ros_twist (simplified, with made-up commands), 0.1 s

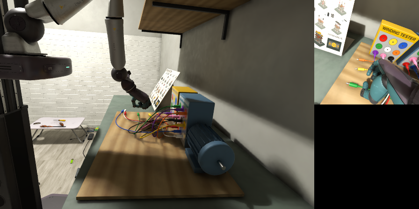R 474 235 883, -5 33 -94, 100 3 -4, 9, tips 17 30 106, 18 64 108, 7 44 74, -10 41 65, -22 39 59. Base. Camera 557 -652 1154, 0 97 -26, 100 1 6

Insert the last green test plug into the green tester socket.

twist: {linear: {x: -0.039, y: 0.056, z: -0.067}, angular: {x: 0.03, y: -0.09, z: 0.28}}
gripper: {position: 0.010}
thumb: {thumb_x: 0.000, thumb_y: 0.000, thumb_z: 0.000}
index: {index_x: 0.000, index_y: 0.000, index_z: 0.000}
middle: {middle_x: 0.000, middle_y: 0.000, middle_z: 0.000}
ring: {ring_x: 0.000, ring_y: 0.000, ring_z: 0.000}
little: {little_x: 0.000, little_y: 0.000, little_z: 0.000}
cmd_vel: {linear: {x: 0.000, y: 0.000}, angular: {z: 0.00}}
